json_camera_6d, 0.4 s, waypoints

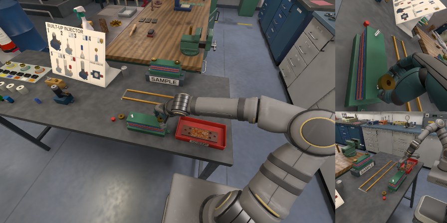R -31 35 661, -1 61 79, -63 -62 47, 25, tips 13 21 104, 18 59 105, 3 58 105. Base. Head 13 52. Camera 647, 0 -61 -79
{"arm": {"position": [-0.031, 0.035, 0.661], "rotation": [-0.774, 0.499, -0.390, -0.633, -0.615, 0.469], "gripper": 0.025, "thumb": [0.013, 0.021, 0.104], "index": [0.018, 0.059, 0.105], "middle": [0.003, 0.058, 0.105]}, "base": [0.000, 0.000, 0.000], "head": [0.230, 0.910]}

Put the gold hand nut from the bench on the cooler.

{"arm": {"position": [-0.030, 0.040, 0.667], "rotation": [-0.775, 0.501, -0.386, -0.633, -0.613, 0.474], "gripper": 0.010, "thumb": [0.014, 0.033, 0.101], "index": [0.017, 0.049, 0.103], "middle": [0.004, 0.055, 0.105]}, "base": [0.000, 0.000, 0.000], "head": [0.233, 0.911]}
